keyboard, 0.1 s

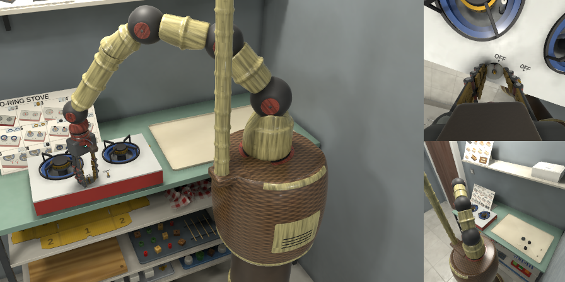R -453 976 1244, 1 100 0, 66 0 75, 47. Base. Camera 1079, 0 55 84, 100 -1 0

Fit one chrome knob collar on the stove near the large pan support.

> z9
